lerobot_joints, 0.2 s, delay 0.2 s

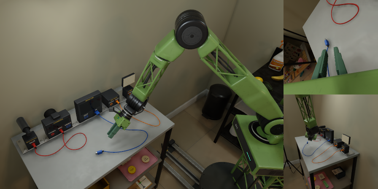R joints 4 47 114 119 37 52, 921 71 67, 56 49 -67, 32 -87 -37, 20. Torso joints 671. Base. Camera 798 797 1000, -3 -76 -65, -100 -2 7
{"j1.pos": 3.7, "j2.pos": 46.8, "j3.pos": 114.4, "j4.pos": 118.9, "j5.pos": 36.7, "j6.pos": 52.1, "grip.pos": 19, "t1.pos": 670.7, "forward.pos": 0.0, "left.pos": 0.0, "turn_left.pos": 0.0}

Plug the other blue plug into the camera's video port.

{"j1.pos": 2.8, "j2.pos": 50.4, "j3.pos": 116.3, "j4.pos": 129.4, "j5.pos": 48.1, "j6.pos": 35.3, "grip.pos": 19, "t1.pos": 670.8, "forward.pos": 0.0, "left.pos": -0.1, "turn_left.pos": 0.0}
